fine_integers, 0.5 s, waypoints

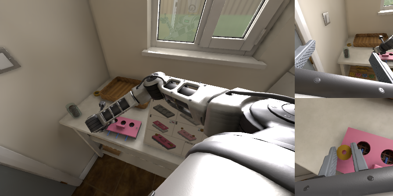R 545 -61 74, 62 -22 -75, -34 -94 0, 28. L 339 423 423, 77 -63 -7, -61 -71 -35, 110. Base. Head -36 42. Camera 108 -49 574, 60 -44 -67, -59 -81 0
54457,-6144,7361,27916,-4920,10472,2841,33923,42310,42331,18620,-10738,19777,11000,0,0,0,-6300,7334

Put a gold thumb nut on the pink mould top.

55966,-6656,6422,27931,-4912,10487,1945,33914,42315,42330,18622,-10736,19770,11000,0,0,7,-6290,7332
